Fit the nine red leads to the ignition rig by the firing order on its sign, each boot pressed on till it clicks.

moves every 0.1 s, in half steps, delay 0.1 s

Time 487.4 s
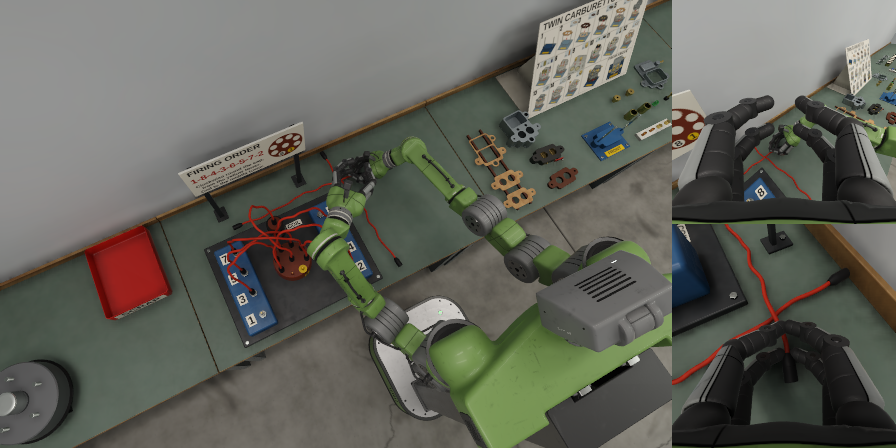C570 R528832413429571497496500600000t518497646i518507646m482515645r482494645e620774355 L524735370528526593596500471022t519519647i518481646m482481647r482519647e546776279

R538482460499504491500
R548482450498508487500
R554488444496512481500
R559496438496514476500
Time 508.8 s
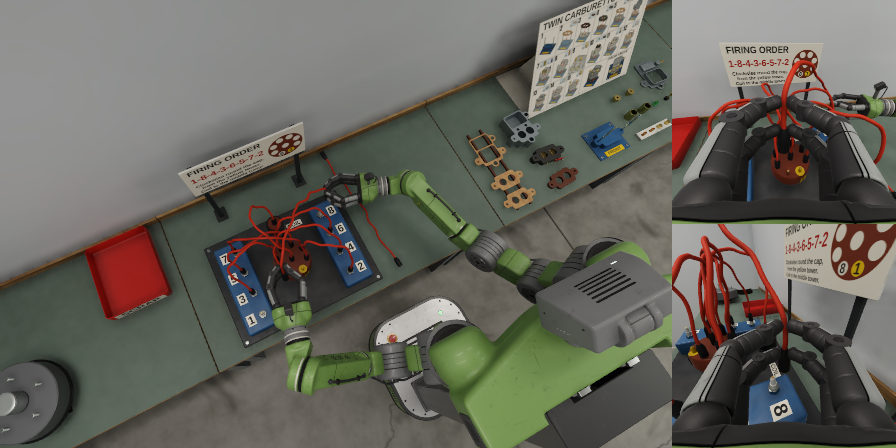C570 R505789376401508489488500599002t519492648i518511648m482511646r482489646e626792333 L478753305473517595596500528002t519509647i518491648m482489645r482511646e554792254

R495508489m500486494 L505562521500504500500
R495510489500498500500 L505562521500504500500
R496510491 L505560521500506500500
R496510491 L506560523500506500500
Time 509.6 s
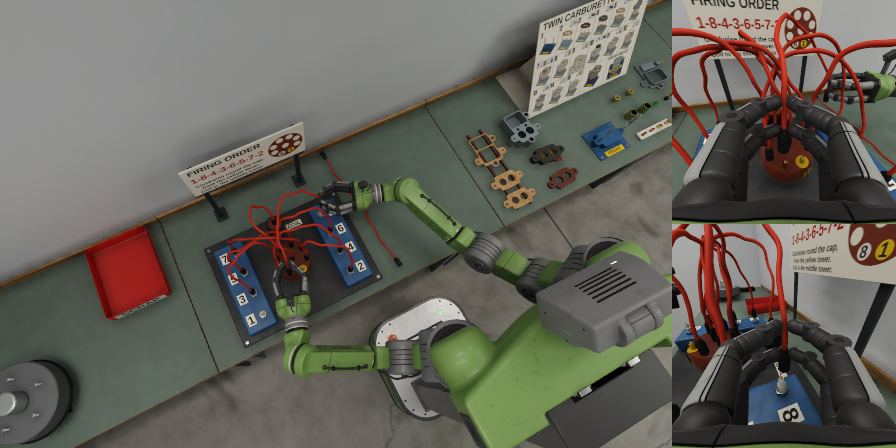C570 R502794372401509487487500599003t519492648i518511648m482512646r482488646e624793332 L479781315480517596598500521002t519508647i518491648m482489645r482511646e563800256

R498504494 L502532511
R499502496 L505518507498502501500
L504508502
hold
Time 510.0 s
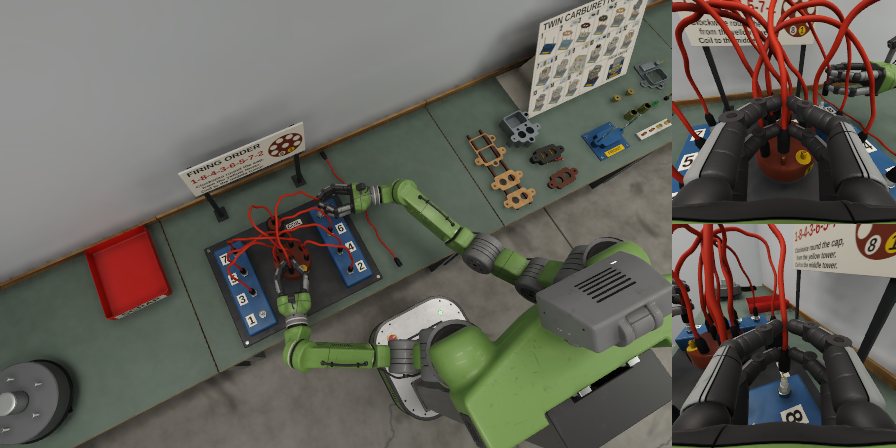C570 R501795370401509486486500599003t519492648i518511648m482512646r482488646e624793332 L479789317482518597598500518002t519508647i518491648m482489645r482511646e564802257

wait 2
L503498501
hold
R506498501
R507498503
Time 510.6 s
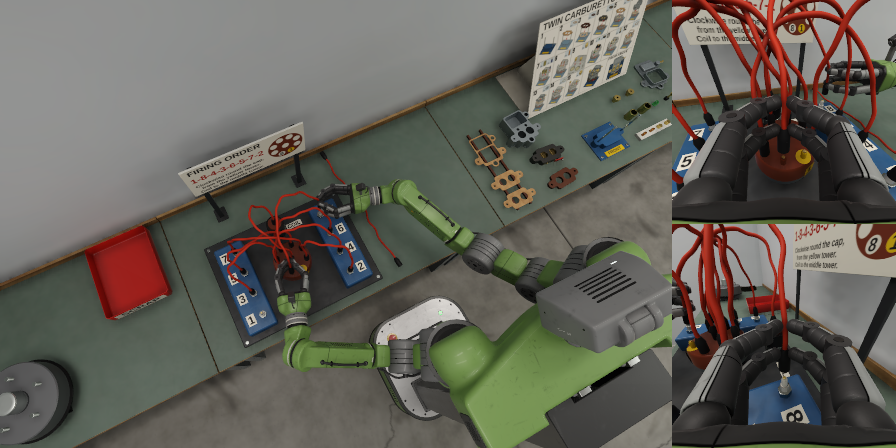C570 R501795370401509486486500599003t519492648i518511648m482512646r482488646e624793332 L479789318482518597598500518002t519508647i518491648m482489645r482511646e564802257

hold
hold
R502508499 L503510501
R502516499 L501520502502500499500
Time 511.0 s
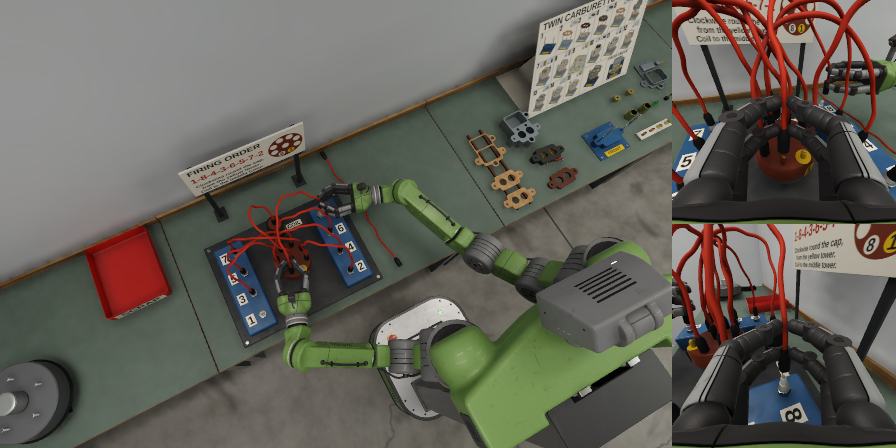C570 R501795371401509486486500599003t519492648i518511648m482512646r482488646e624793332 L479790318482518597598501518002t519508647i518491648m482489645r482511646e564802257

R503520498 L501522502
R504520499 L503522501
R504518499 L503520498
R502516499 L503516498
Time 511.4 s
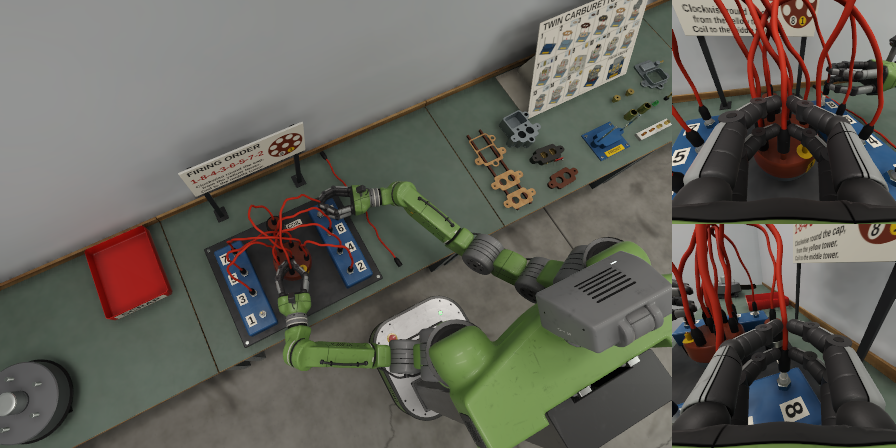C570 R501800371401509486486500599003t519492648i518511648m482512646r482488646e624794332 L479795318482517597598500518002t519508647i518491648m482489645r482511646e565803257

R501516497 L504516495
R503516498 L503516493
R503514498t500516492i500479490m500484493r500515493 L503514493
R503514498t500518491i500476488m500481491r500518492 L503514493
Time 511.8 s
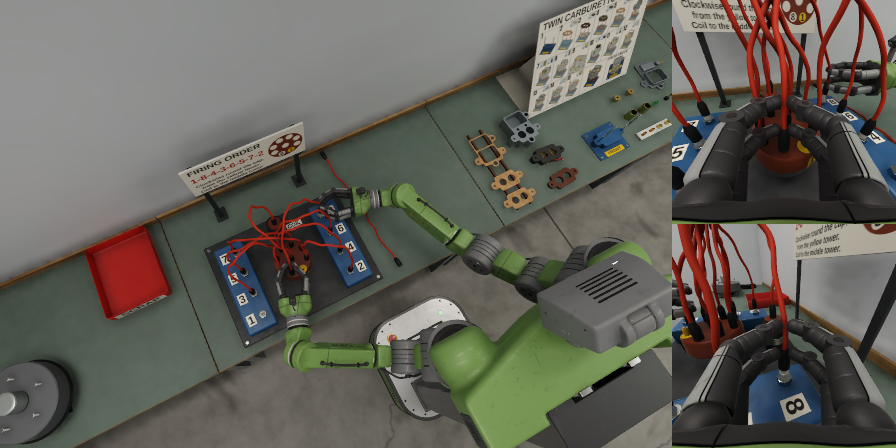C570 R501803371401508486486500599003t519492648i518511648m482512646r482488646e624795332 L479797317482516597598500518002t519508647i518491648m482489646r482512646e565804257

Rt500520490i500473486m500478489r500521490
Rt500522488i500470483m500475487r500524487 L502508496
Rt500524487i500467481m500472485r500527486
Rt500526485i500465479m500470483r500529484
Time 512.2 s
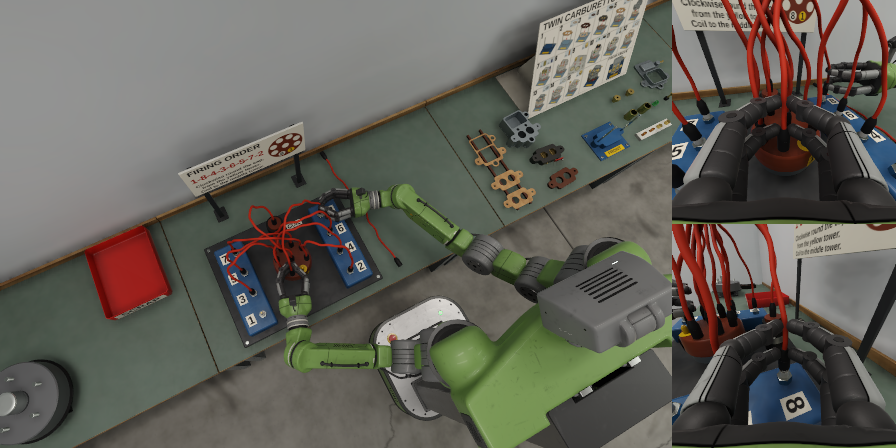C570 R501804370401508486486500599002t519492648i518511648m482512646r482489646e624796332 L479798317482516597598500518002t519508647i518491648m482489646r482512646e566804257

hold
hold
R502520499t500535476i500454465m500459470r500540471 L502516496t499467478i500546464m500541471r500458470
R502532499t500539471i500449457m500454463r500545464 L503524493t499463473i500551456m500546463r500453462
R503540498t500539470i500448455m500454462r500546463 L503530493t499462472i500551454m500546462r500452461
